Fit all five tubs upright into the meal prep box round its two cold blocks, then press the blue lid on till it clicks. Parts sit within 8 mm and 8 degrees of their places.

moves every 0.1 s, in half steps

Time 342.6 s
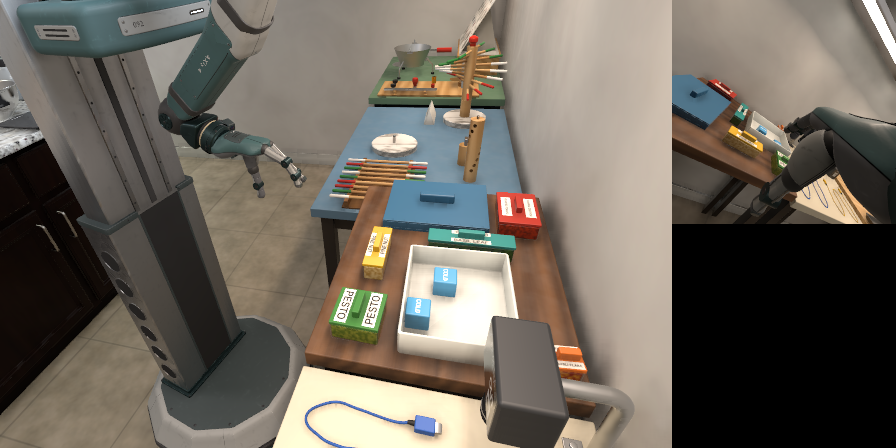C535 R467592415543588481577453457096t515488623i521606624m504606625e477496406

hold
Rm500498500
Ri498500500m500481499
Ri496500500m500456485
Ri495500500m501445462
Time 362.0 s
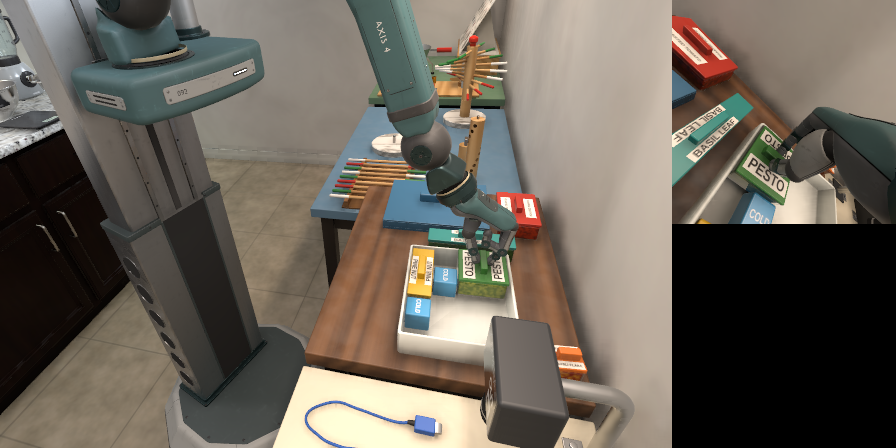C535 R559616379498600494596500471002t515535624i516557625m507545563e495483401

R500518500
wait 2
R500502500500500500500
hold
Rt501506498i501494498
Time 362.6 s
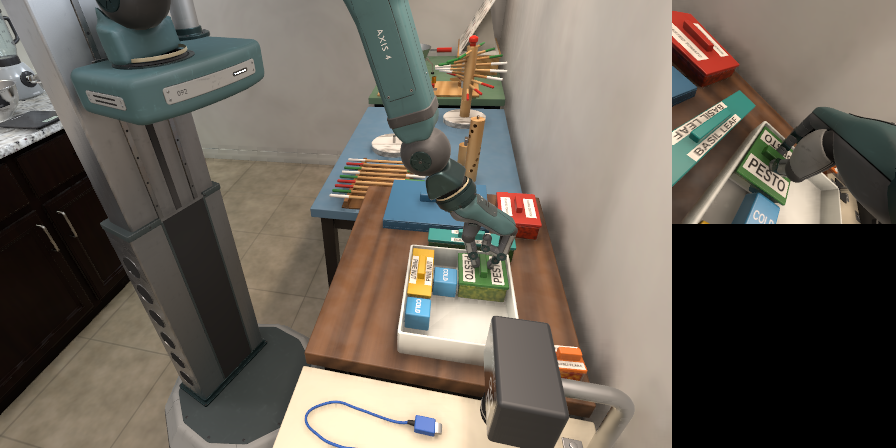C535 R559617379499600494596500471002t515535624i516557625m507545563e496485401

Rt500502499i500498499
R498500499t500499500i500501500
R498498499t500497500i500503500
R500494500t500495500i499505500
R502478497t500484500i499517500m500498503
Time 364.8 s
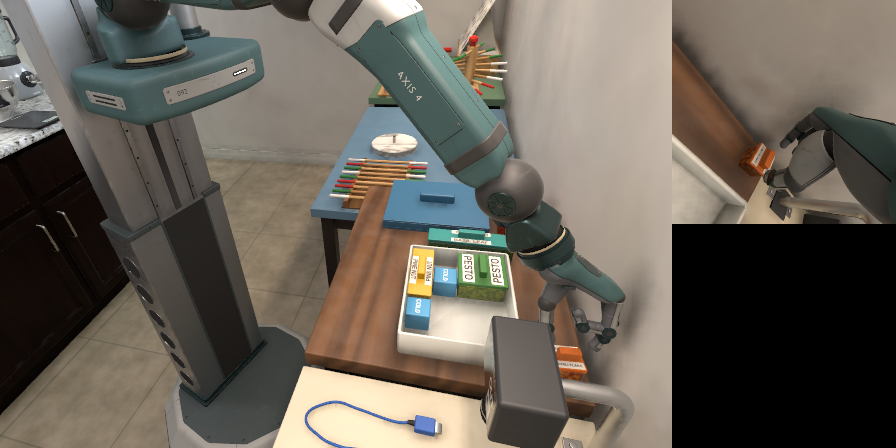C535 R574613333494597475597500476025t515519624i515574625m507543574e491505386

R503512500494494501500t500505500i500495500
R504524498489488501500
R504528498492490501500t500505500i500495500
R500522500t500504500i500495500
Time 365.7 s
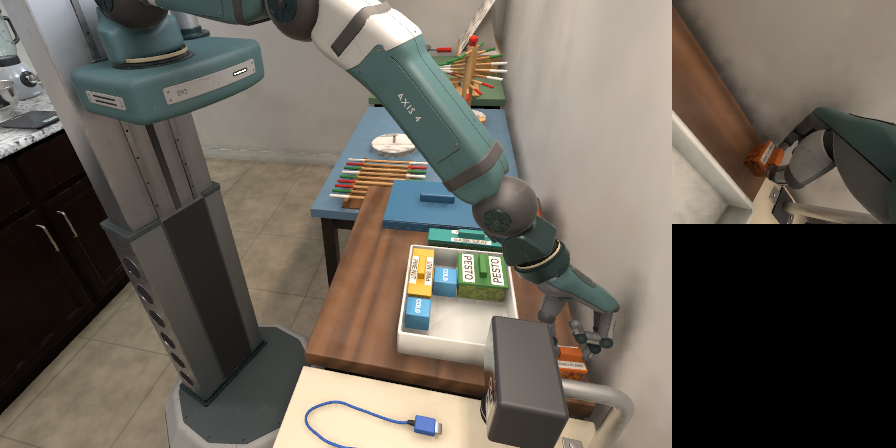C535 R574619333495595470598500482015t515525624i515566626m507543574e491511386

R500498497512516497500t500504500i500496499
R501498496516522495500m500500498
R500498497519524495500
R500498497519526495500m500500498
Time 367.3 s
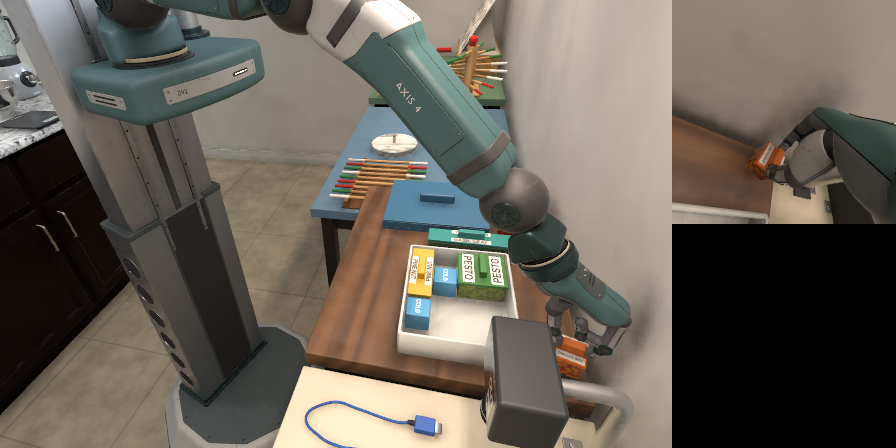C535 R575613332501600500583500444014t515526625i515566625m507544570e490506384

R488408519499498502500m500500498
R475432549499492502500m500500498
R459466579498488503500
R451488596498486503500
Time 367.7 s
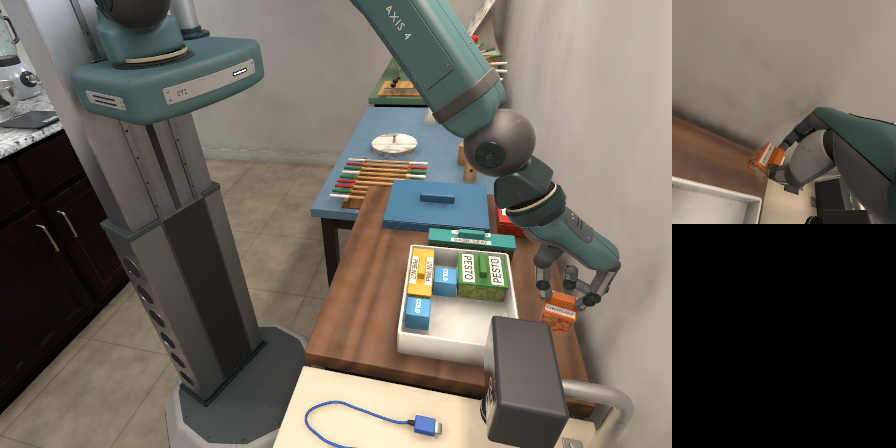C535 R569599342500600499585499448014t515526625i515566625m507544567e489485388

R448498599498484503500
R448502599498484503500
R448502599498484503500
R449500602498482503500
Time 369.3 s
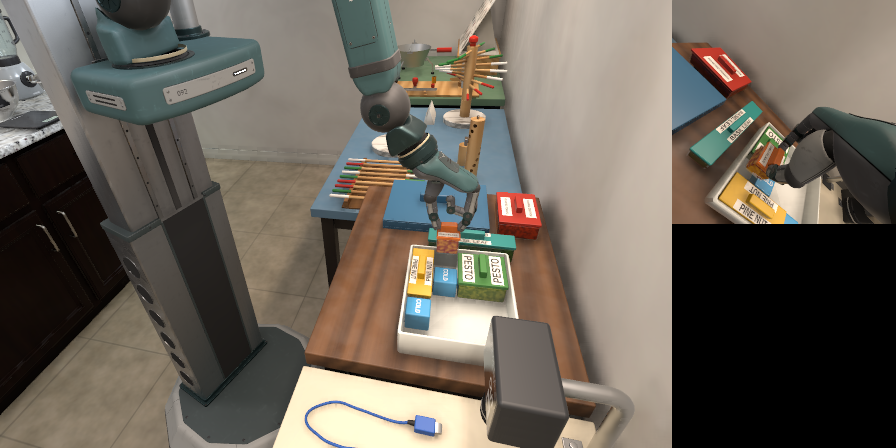C535 R544603388499600493597500474014t515526625i515566625m507544567e489467405

R499540502
R500540500
R500546500
R500550500
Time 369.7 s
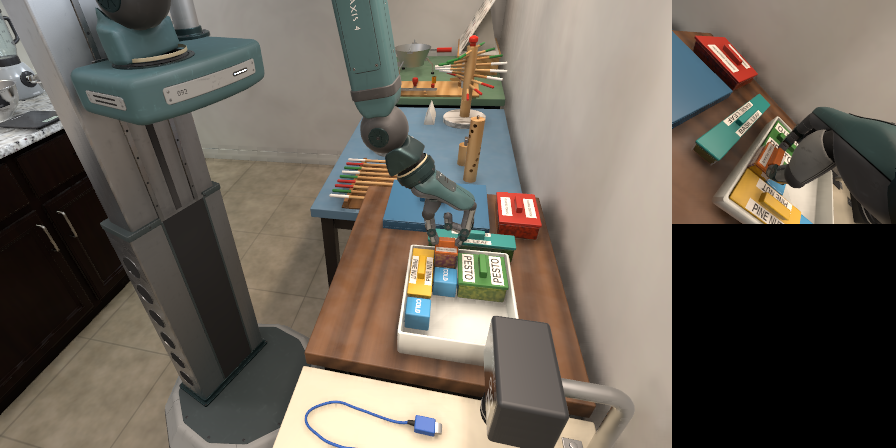C535 R544612388499600493597499474014t515526625i515566625m507544567e493475404

R500538500
R500518500
R497506500
hold
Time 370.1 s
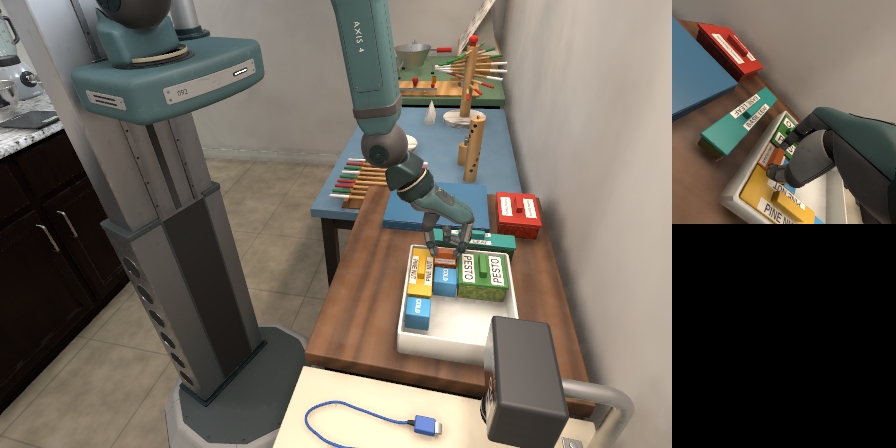C535 R544617389499600493597499474014t515526625i515566625m507544567e495480404

R500500500500500500500
hold
Rt501504499i500496499
Rt500501500i500499500
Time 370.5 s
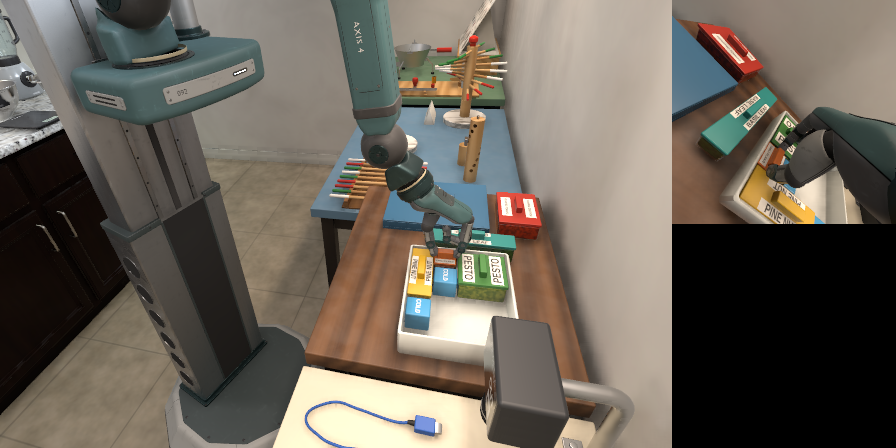C535 R544617389499600493597499474014t515526624i515566625m507544567e495480404

R500498500t500499500i500501500
R500496500t500497500i500503500
R500494500t500495500i500505500
R502480501t500484500i500516500m500500502
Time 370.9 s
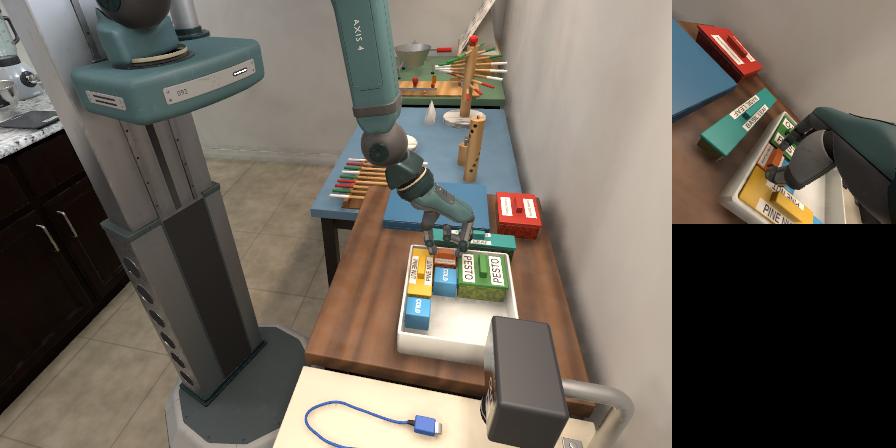C535 R544616389499600493597499474020t515522625i515570626m507544567e495479404

R508464506503500500500t500485500i500517500m500499505
R531464529507502498500i500512500m499500506
R554476552511502499500m499500505
R566492561514502498500
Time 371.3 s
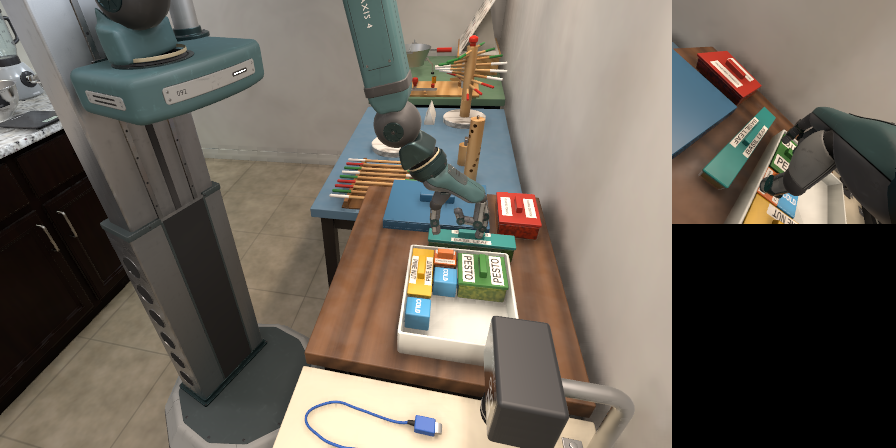C535 R552610396500600499596500473041t515509625i515585626m506544573e494475408

R563504559512504497500
R544514541510502497500
R523518523
R509512512
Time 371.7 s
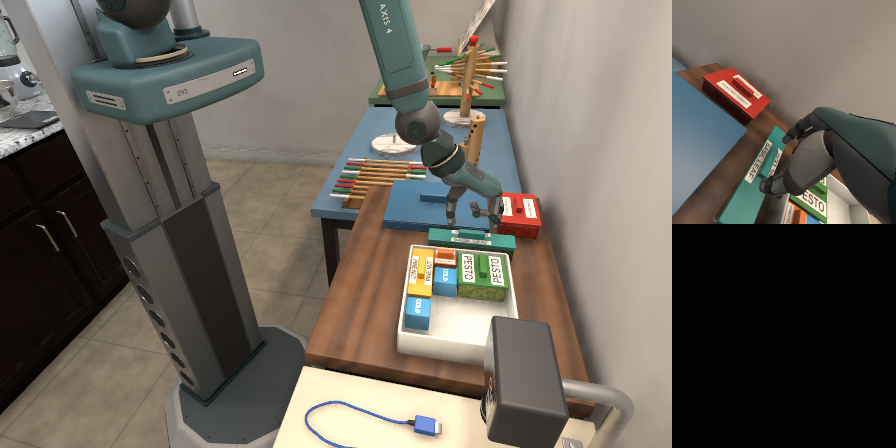C535 R560613404501600505596500472041t515508625i515585626m506544574e497479413

R502506504501500498500
hold
hold
hold
R500512500t500505500i500497500
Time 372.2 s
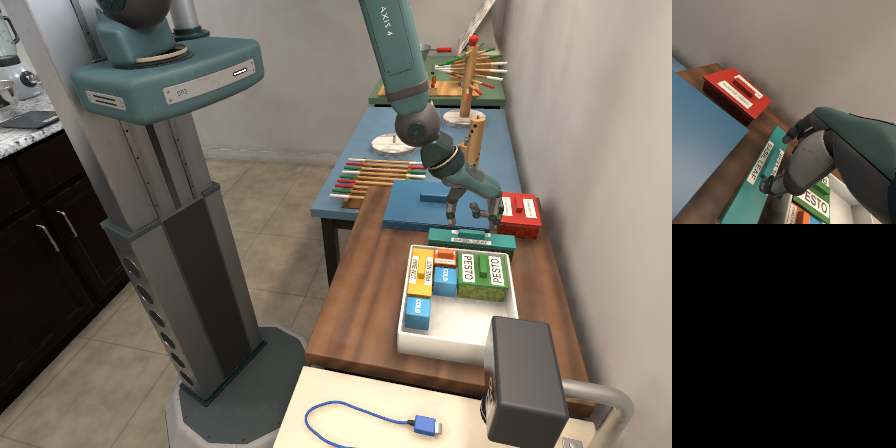C535 R561613404502600505596500472041t515508625i515585626m506544574e498480414

R503526500
R503528500i500496500
R501520498t500504500i500496500
Ri500496500
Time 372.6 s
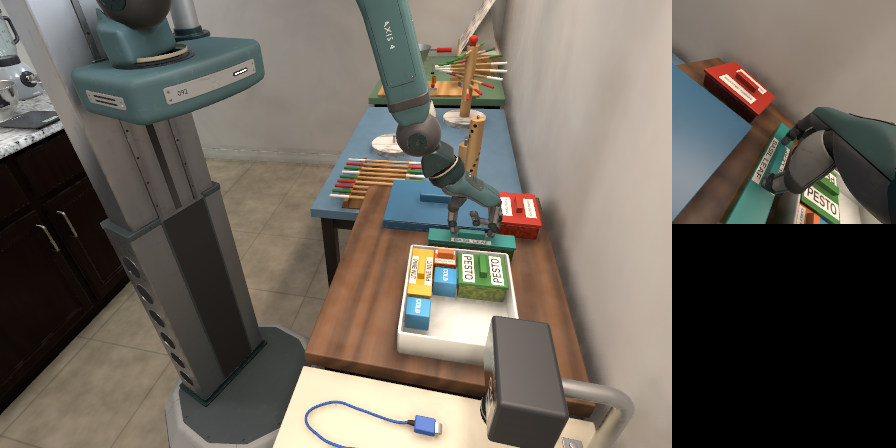C535 R561618404502600505596500472034t515513625i515581626m506544574e499484413

R498502499t500503500i500495500
Rt500498500i500495500
Ri500498500
Rt500504499i500496499
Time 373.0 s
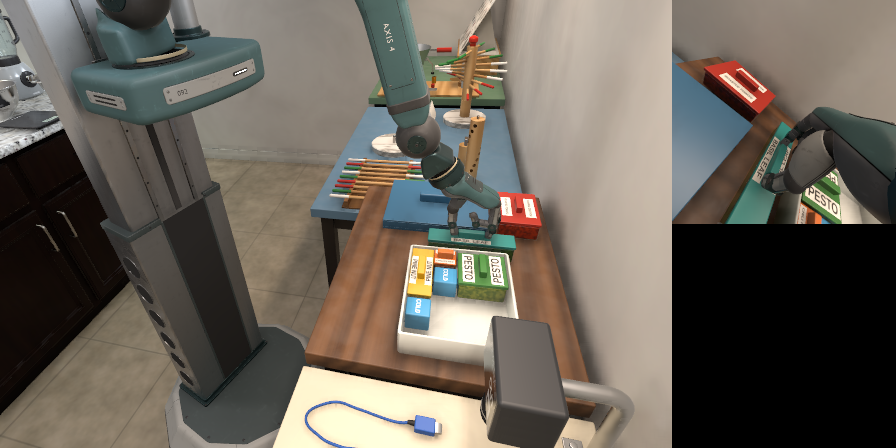C535 R561619404502600505596500472033t515513625i515577626m506544574e499485413

R496500502t501506499i501495499m500500497
R484500505493488502500t501507499i501495499
R471498508484476505500i500494500m500500497
R462498513476468504500t500505500m500500497
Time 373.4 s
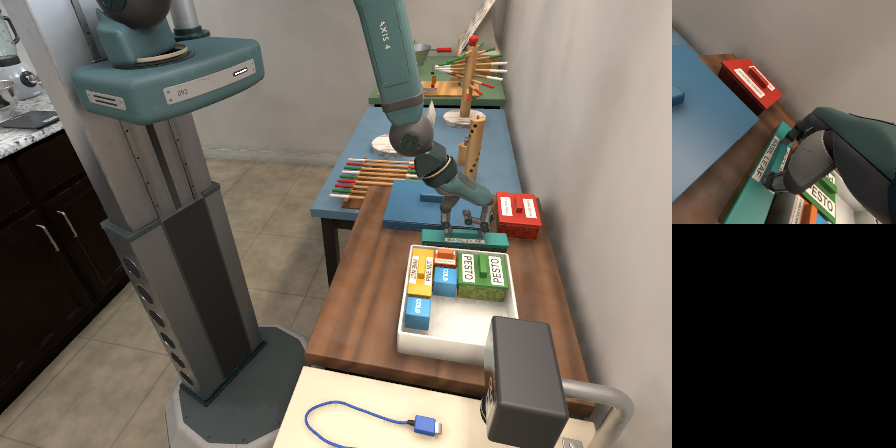C535 R557619405500600497599500483030t516515624i515576626m506544571e499483414

R458498515475464503500m500500497
R455500516473464502500i501495499m500500497
R455500516474464500500
R455500516473464499500
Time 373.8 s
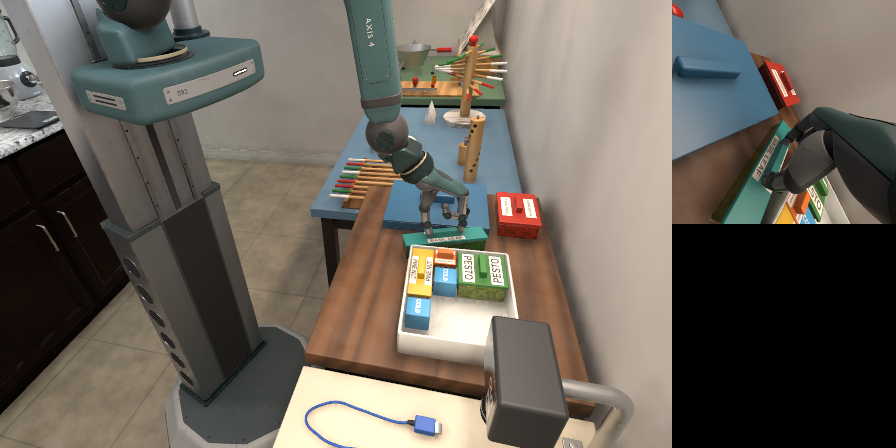C535 R547619407503597477599500511030t515515624i515576625m506544567e499481416

R455500516472466496500
R463502512478472496500
R474502508484480498500
R486500505491490498500
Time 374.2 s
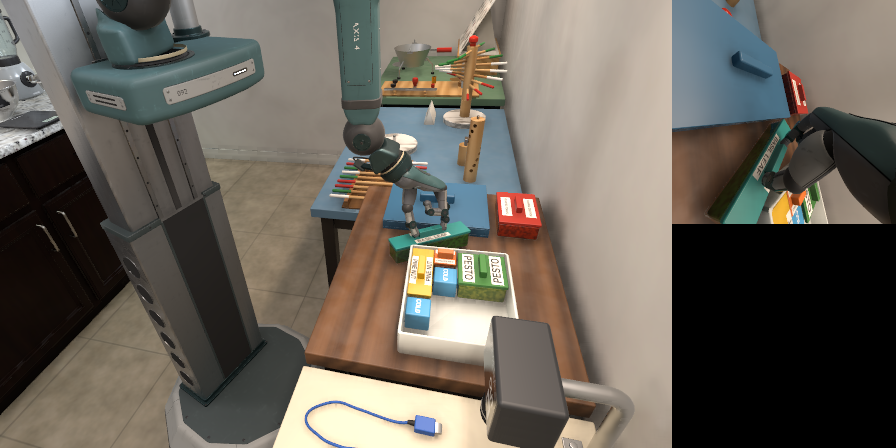C535 R541619409511593464596500529030t515515624i515576625m506544567e499481418

R494500501
hold
R500500500
R500496500t499506499i500493499m500500499
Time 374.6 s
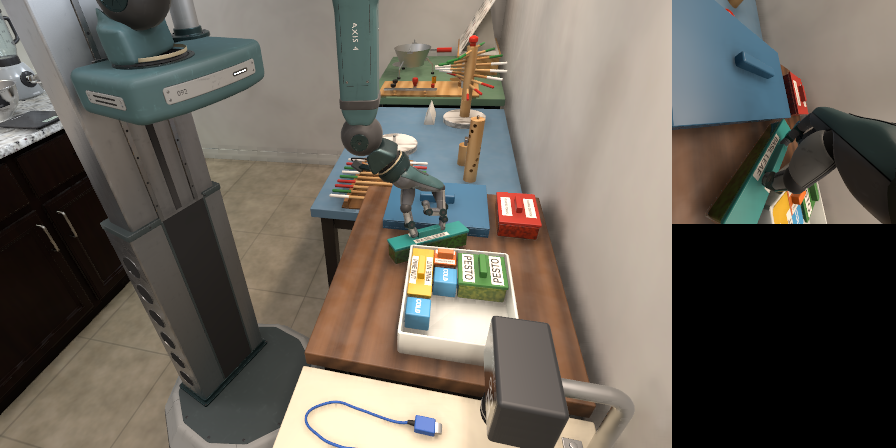C535 R540619409511593464596500529030t515515624i515576625m506544567e499481418

R500472500t500508499i501492499m500501498
R500444500i501491499m500500497
R499418494500502500500t500509499m500501497
R500408480500506500500
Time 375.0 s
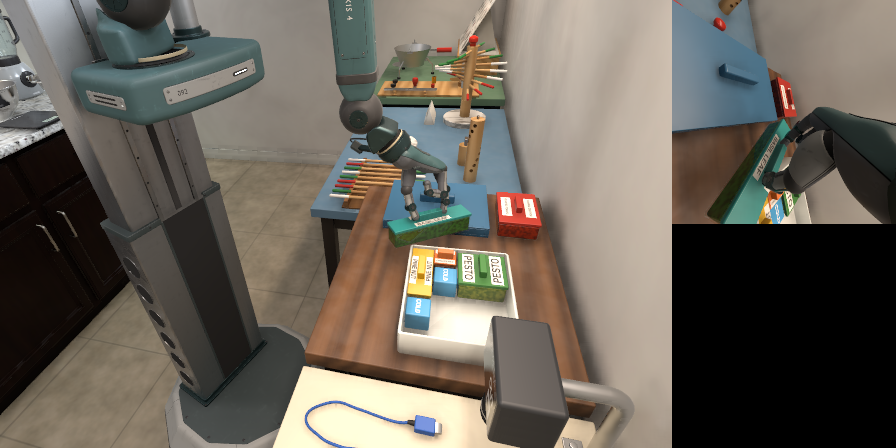C535 R540605408511593464596500528030t515515624i516576625m506545564e495471418

R500432444502514501500
R500464409504524501500
R501488392504530501500
R500496386504530501500
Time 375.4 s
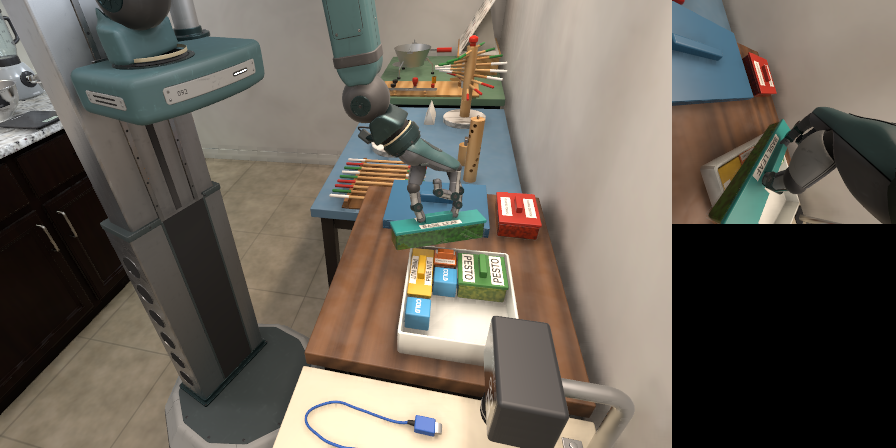C535 R540598390504594466599500511030t515515624i516576625m506545563e488463410

R499498388504528501500
R500498386504528498500
R498500385504528498500
R497500386504526498500
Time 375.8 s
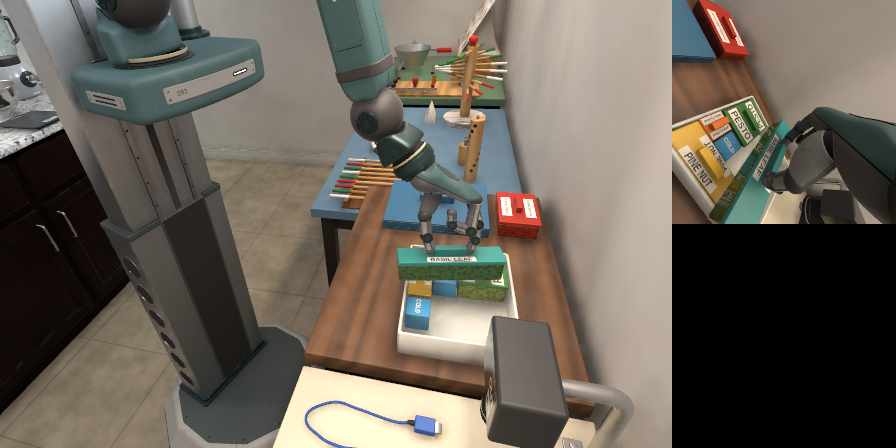C535 R540599366497595469599499490030t515515624i516576625m506545563e485465398

R497500389503524500500
R496504398503522500500
R496512426503516500500
R499516459501508498500
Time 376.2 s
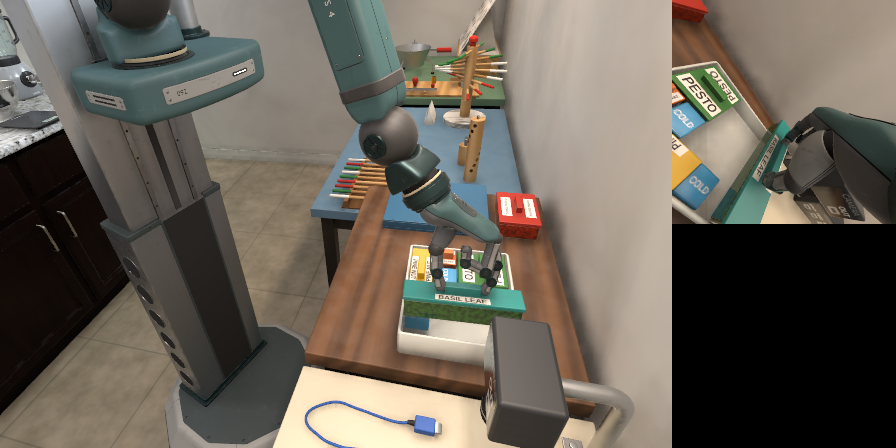C535 R540601348494596472597500476030t515515624i516576625m506545563e482469389

R498512483
hold
R497500500500500500500
hold
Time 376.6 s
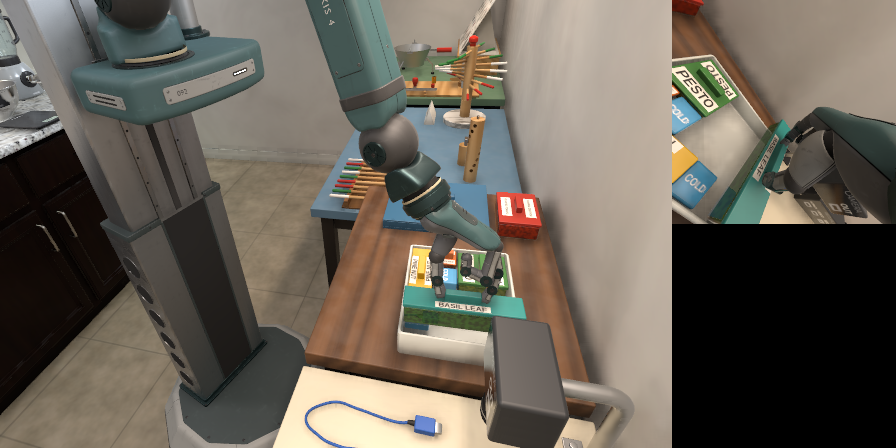C535 R539602347494596472597499475030t515515624i516576625m506545563e482471387

hold
hold
hold
R500514500501502498500
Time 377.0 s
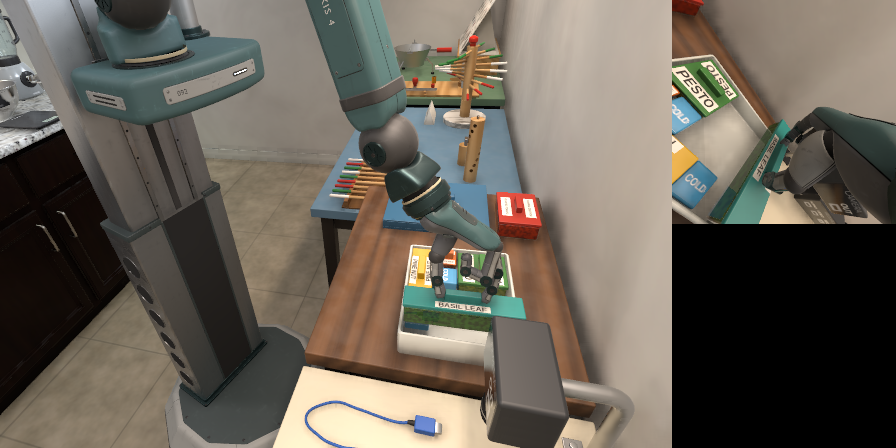C535 R540602347494596472597499475030t515515624i516576625m506545563e482471387

R502530501503502500500
R502538501
R502540501
R500546500
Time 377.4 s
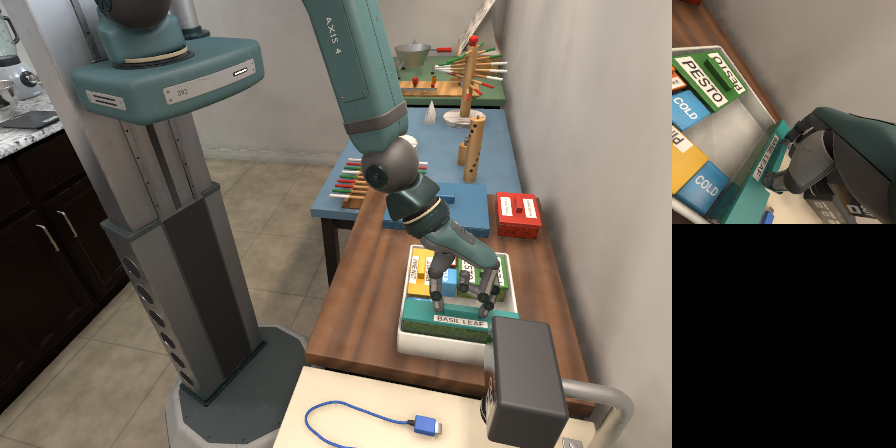C535 R540611347493596473597500474030t515515624i516576625m506545563e485478386

R500548500
R500536500
R500518500
R499506502
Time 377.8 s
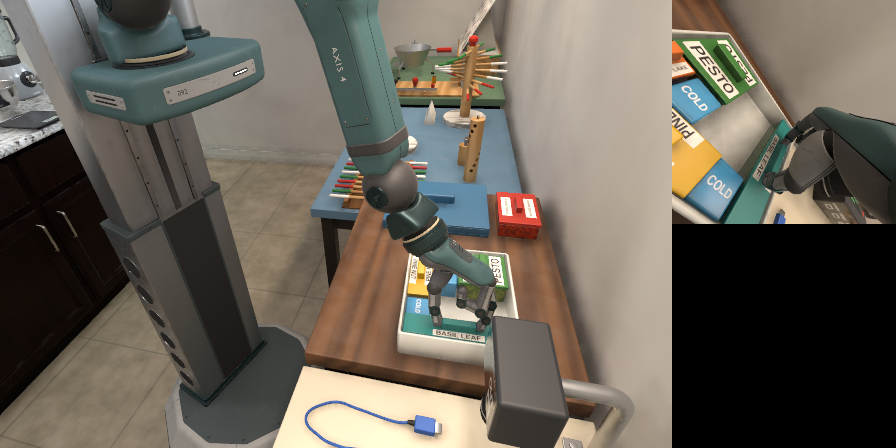C535 R540617347493596473597500474030t515515624i516576625m506545563e486485384

hold
R500500500
hold
Rt500506499i500493499
Rt500502500i500498500
Rt500499500i500501500
R500498500t500497500i500503500
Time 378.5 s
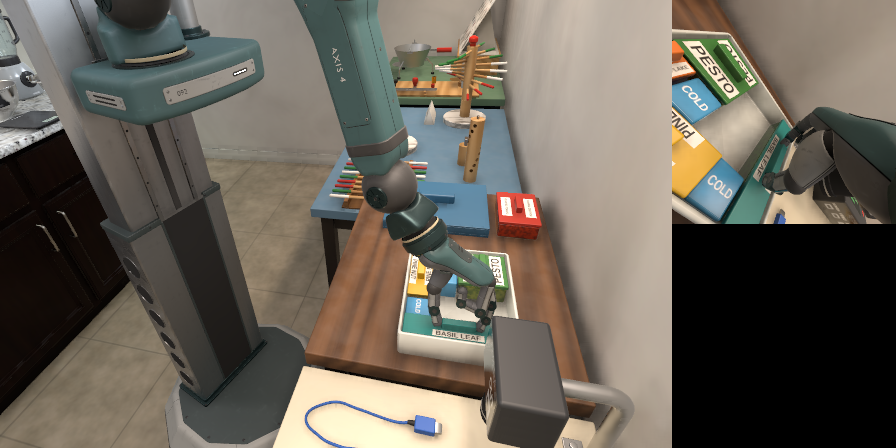C535 R540617347493596473597499474032t515514624i515576625m506545563e486485384

R498494499t500495500i500505500
R498478499t500493500i500509500m500499505
R500464500t500496500i500507500m500498507
R499474502i500504500m500498508
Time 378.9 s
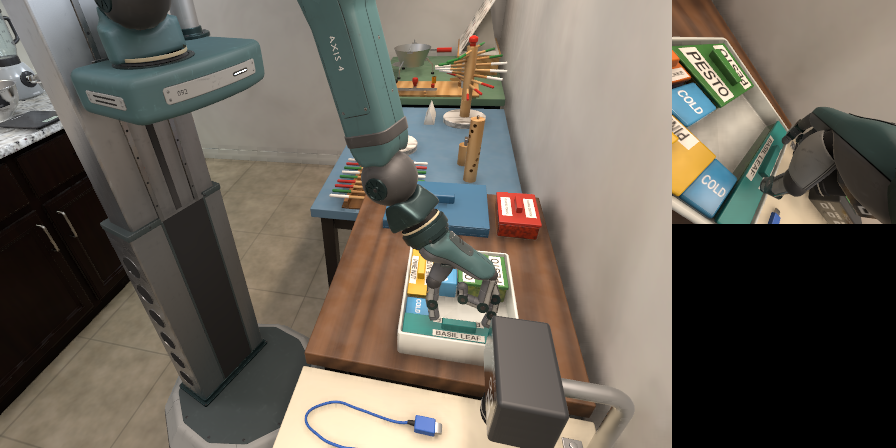C535 R540613347493596473597499474041t514508624i515585626m506544567e486481385

Rm500500506
hold
Rm500501502
R502498501t501506500i500494500
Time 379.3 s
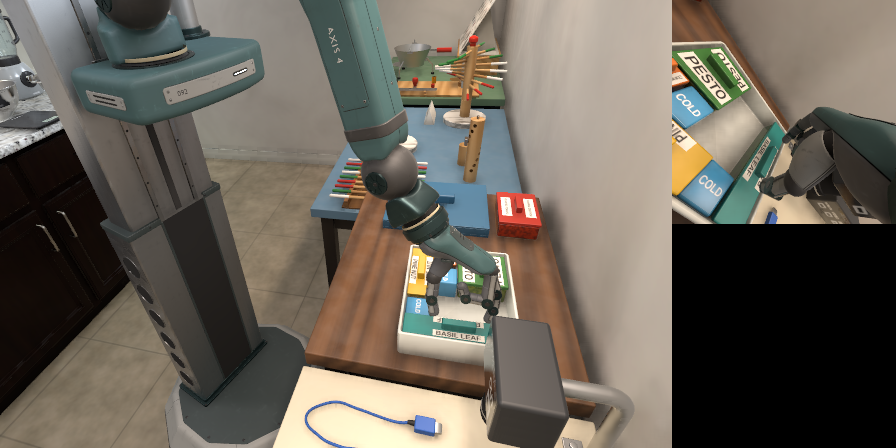C535 R540612347493596473597500474042t515508624i515585626m506544573e485480385

R512490517503500500500t501512500i500488500m500500501
R525484537507500498500t500512500
R539488561510498497500t500510500i500488500
R551496578512498497500t500509500i500494500
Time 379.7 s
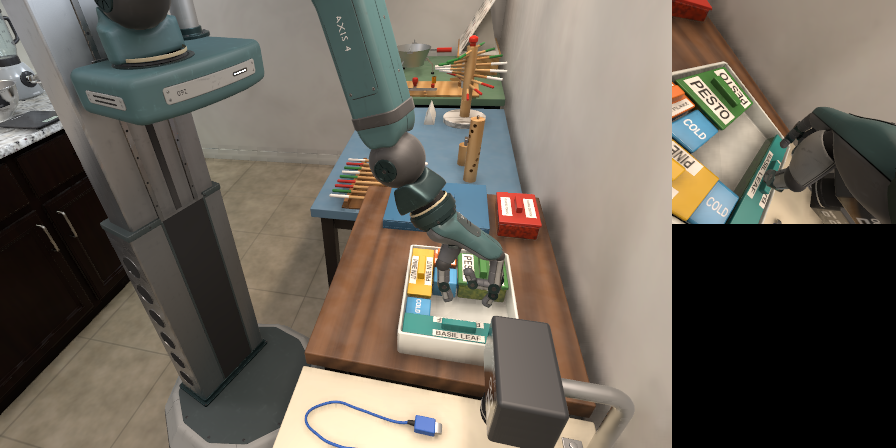C535 R545610355495597477597499475024t515520624i515573626m506544574e487478389

R558498585512498497500t500507500i500494500
R558500585512498497500t500503500i500496500
R559500587514498495500t500499500i500498500
R558500588515500497500t500504499i500494499m500500499
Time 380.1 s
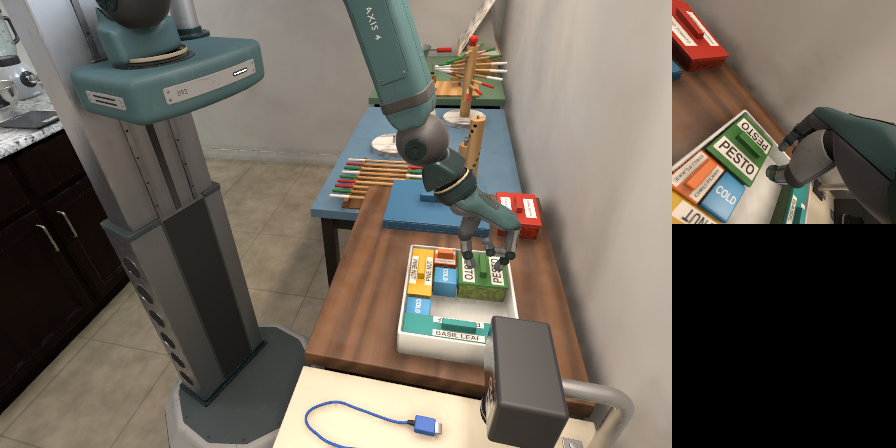C535 R557610373497599487597499476015t515525624i515568626m506544574e493479399

R560498589515500497500t500499500i500498500m500500501
R558498588515500497500t500504499i500495499m500500499
R557500590514502495500t500500501i500502500m500500501
R558500588514502495500t500501500
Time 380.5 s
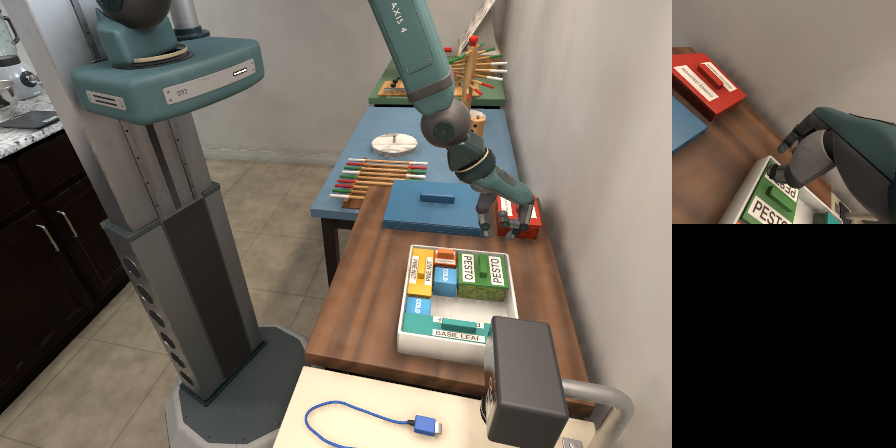C535 R570610392500600498597500475011t515528624i516564625m506543574e497482409

R558500588514502495500
R558500588514502495500
R558500588514502495500
R557498587514502495500
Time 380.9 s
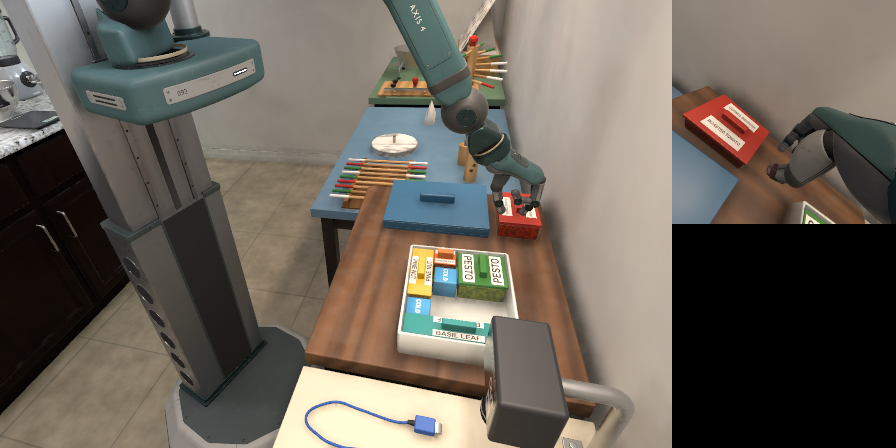C535 R582610411502600508597500474013t515528624i516566625m506544575e501487418

R553502584512502497500
R551506578512504497500
R536516555510502497500
R518520529504502498500
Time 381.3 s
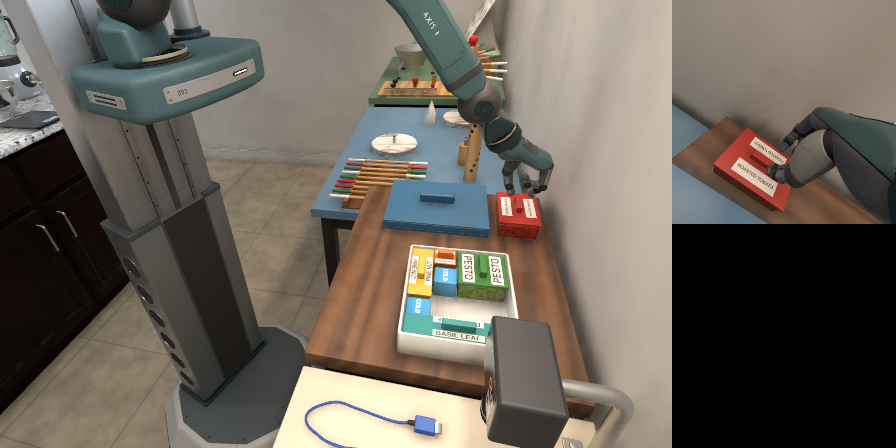C535 R593611426504599516596500472013t515528624i516566625m506544575e503494426

R506514512
R500504503501500498500
hold
hold
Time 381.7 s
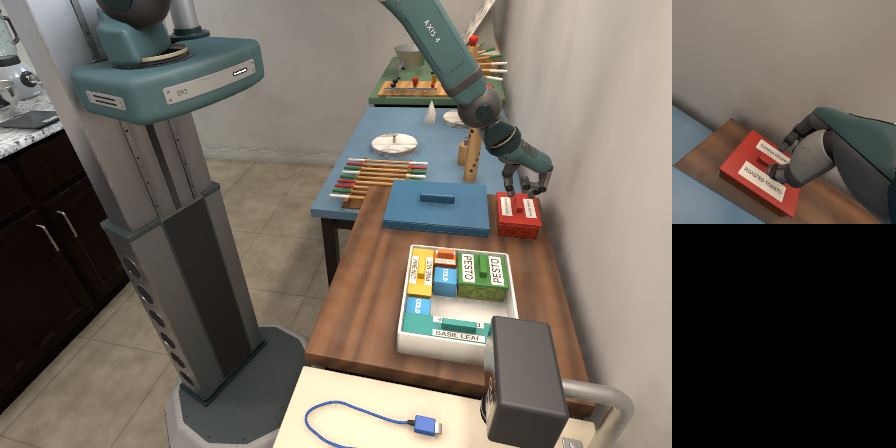C535 R593613428505598517596500472013t515528624i516566625m506544575e503496427

hold
R498514499t500504500i500496500
R498526499
R498526499t500504500i500496500
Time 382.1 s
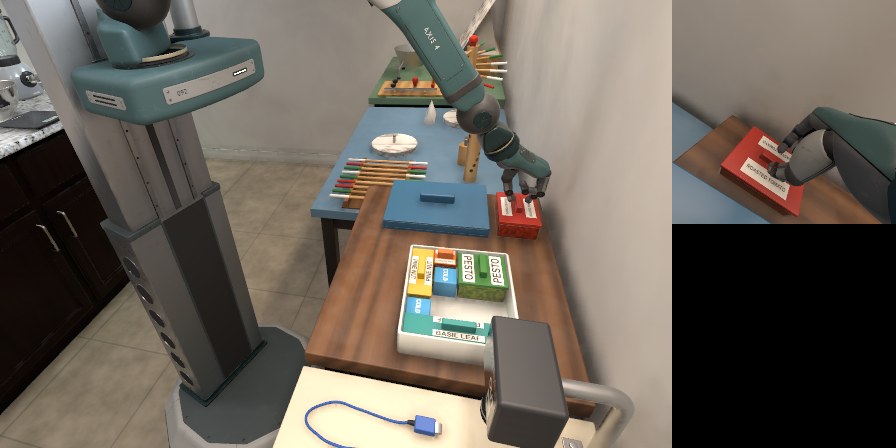C535 R593617428505598517596500472008t515531624i516563625m506544575e504499427

R498518499t500503500i500495500
R498510499t500503500i500495500
Rt499503500i500495500
R500500500t500503500i501495500
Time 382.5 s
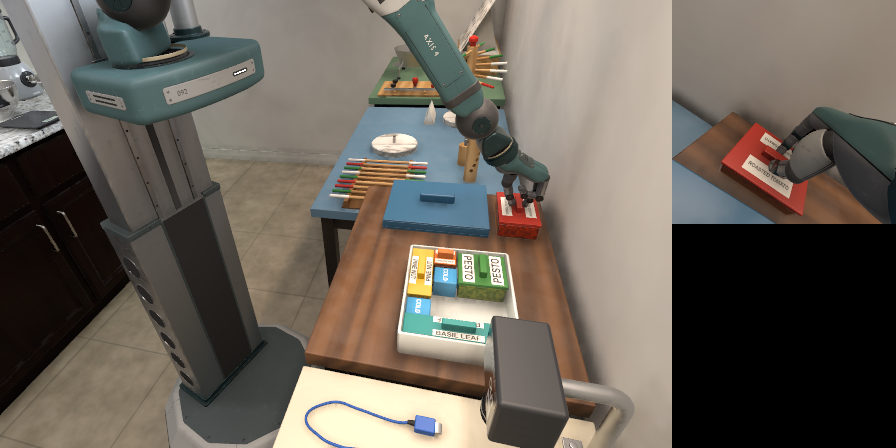C535 R593619428505598517596500472003t515534624i516559626m506544575e504501427

Rt500501500i500499500
Rt501503499i501495498m500500499
R498500496501502498500t501507498i501491497m500500497
R495500481508514496500t501511496i502488495
R488498463518530493500i502489496m500500497
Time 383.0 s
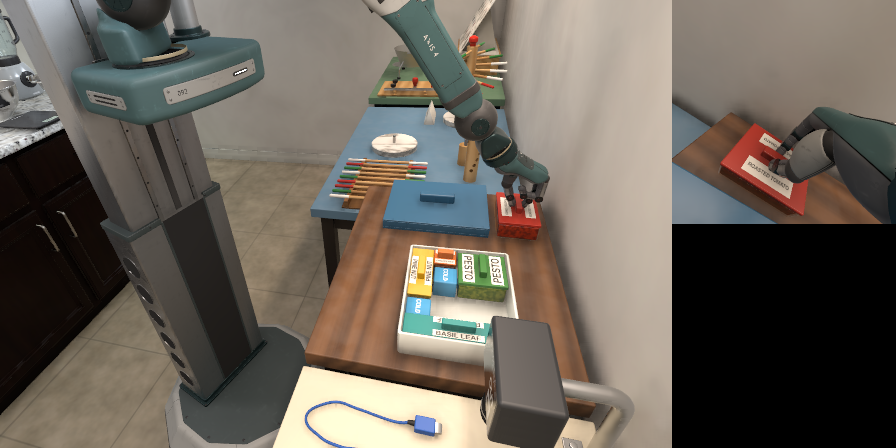C535 R593619426507598519595499468001t516534624i516557625m506544572e504501426

R484498452523538490500t501511496m500500497
R484498449525540487500t501511497m500500497
R481500450528542484500m500500497
R480502451528540481500
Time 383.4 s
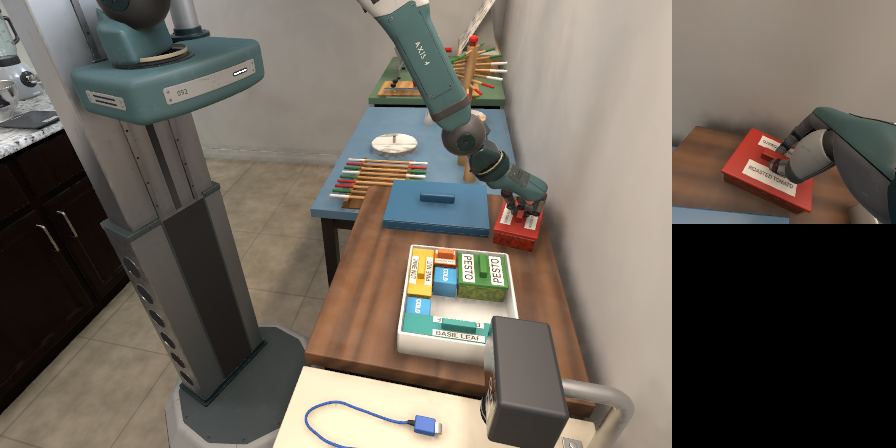C535 R590618417524591533581500441001t515535624i517557625m506544569e503499420

R481502452526538477500m500500497
R480504454526536472500
R481504460526534470500m500500497
R483504464524530468500
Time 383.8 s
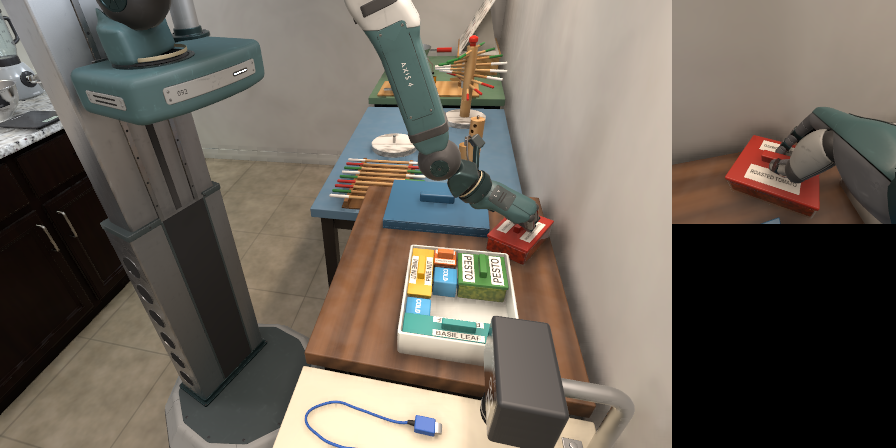C535 R587619407550577540562500422001t515535624i517557625m506544566e502501415

R488504476520522470500m500500497
R491506488516516477500
R496502495508508486500
hold
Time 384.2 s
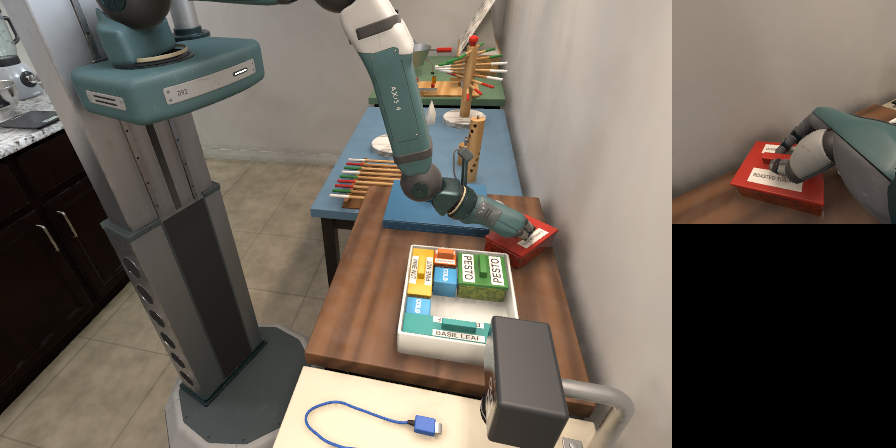C535 R586619404567562541552500415001t515535624i517557625m506544563e502507413

R500498500501500498500
hold
hold
Rt502508498i501492498m500501500
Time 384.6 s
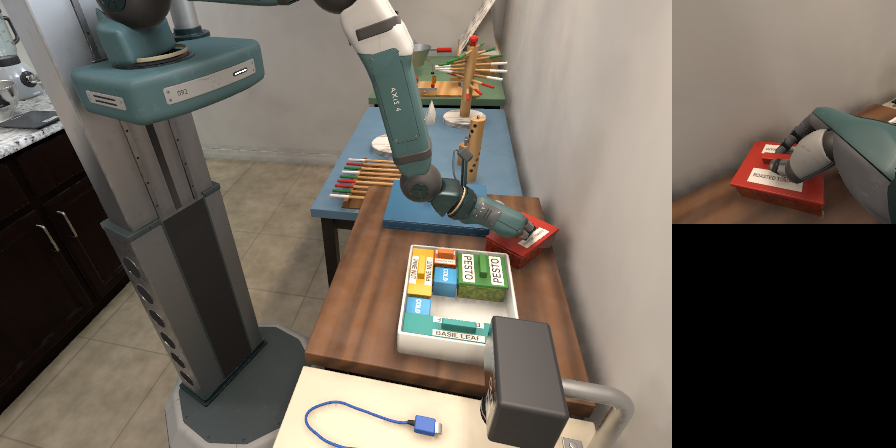C535 R586619404568561541552500414001t515535624i517557625m506544563e502507413

R498498499t501503499i500497499
R498496499t500499500i500501500m500499500
R500494500499500502500t500497500i500503500m500499500
R502490501495496506500t500495500i500505500
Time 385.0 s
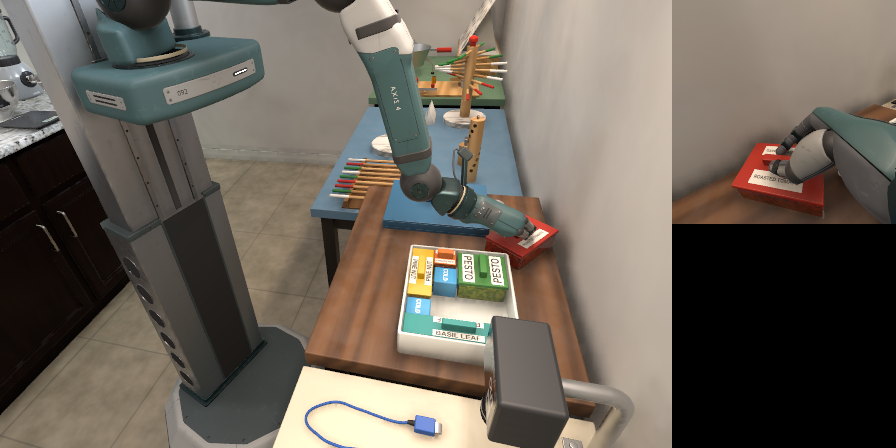C535 R586618404567562541552500415004t515533624i516559626m506544563e502506413

R502484501491492515500t500483500i499518500m500501504
R504480501482484527500t500476500i499525500m500500504
R507480501475476536500m500500508
R509484502469468540500m500499507
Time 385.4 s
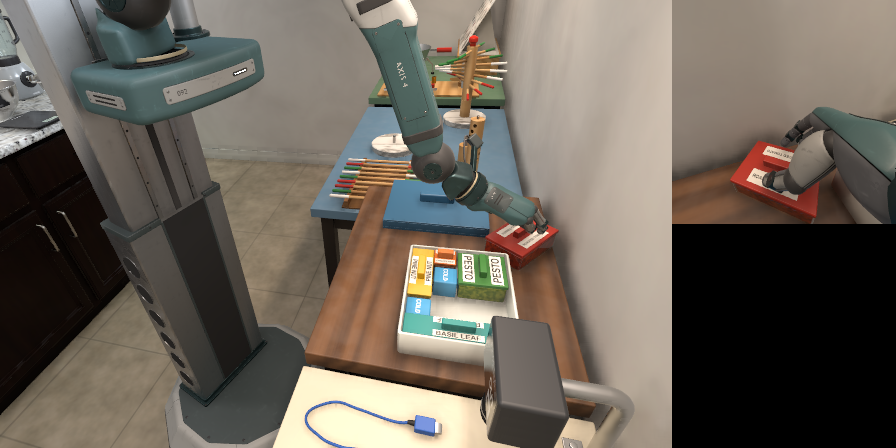C535 R586615404550577538561500421036t515512624i515582626m506544568e502498413

R510488503466464537500m500500506
R509492505466460531500
R508492503466458527500
R506494505466456524500
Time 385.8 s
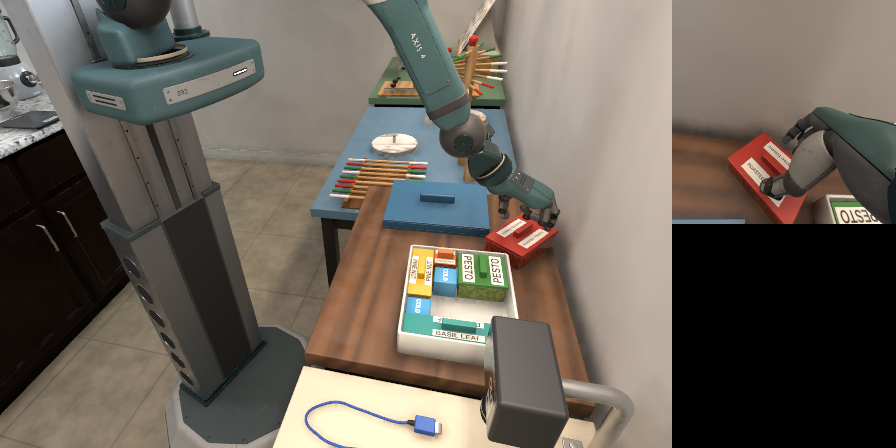C535 R587614404520594527582499442042t514508624i515585625m506544574e501493414

R505496506467454520500t501501500
R505496506466452514500
R504498508466450511500
R502498507465450509500
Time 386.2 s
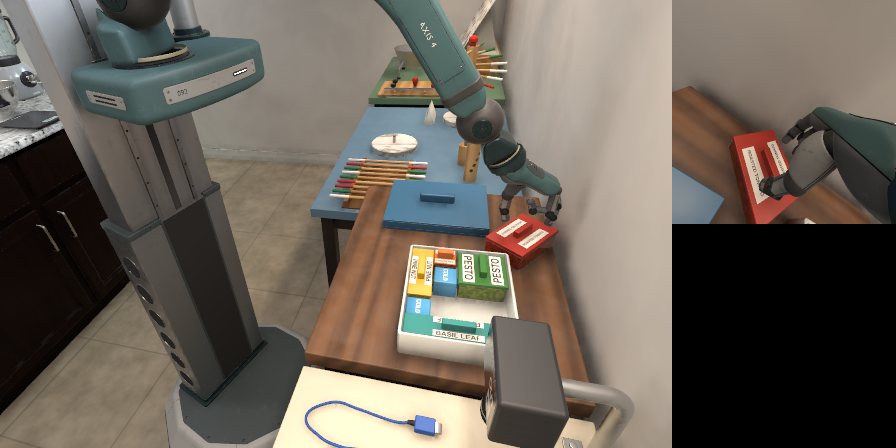C535 R587613405502600505597499475041t515508624i515585625m506544574e502493416

R499500507465450506500
R499500507464452500500
R499500507464452497500
R498500509462452496500
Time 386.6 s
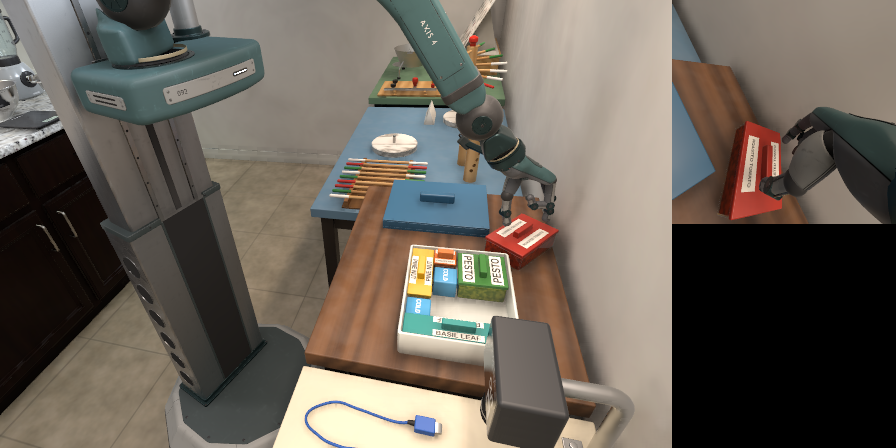C535 R587613405503598479599499512041t516509624i515585625m506544574e502493418

R497502508462454493500
R495502506461456488500
R494504505459458484500
R494504505459462478500
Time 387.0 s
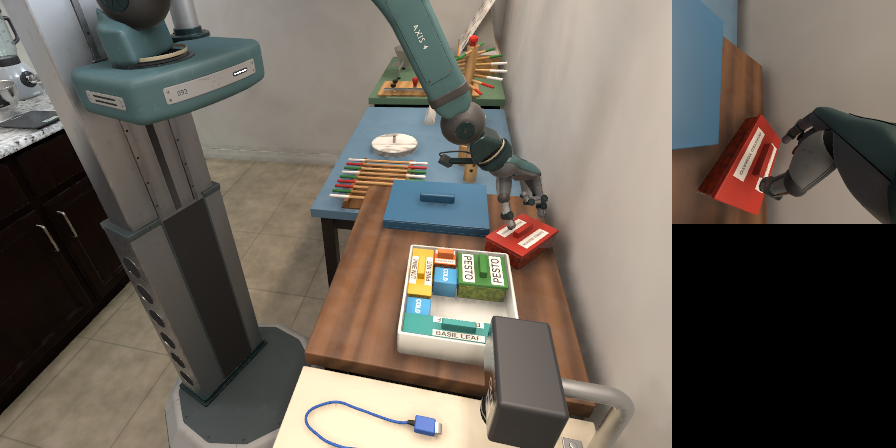C535 R587613406522586455590500544041t516509624i515585625m506544574e502493420

R494506505460468477500
R495504504469476481500
R494504501480486487500
R498502499491494493500
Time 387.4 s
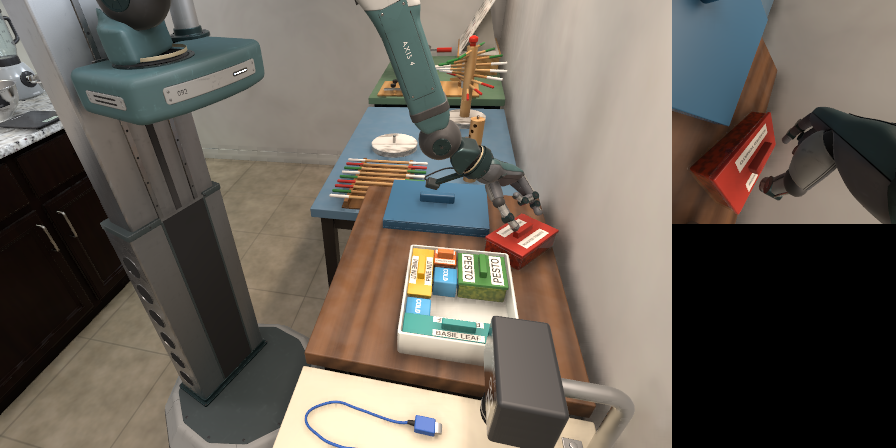C535 R587614406543570443580500560041t515509624i515585625m506544574e503496421

hold
hold
hold
hold
R496514499498500499500t500506500i500495500
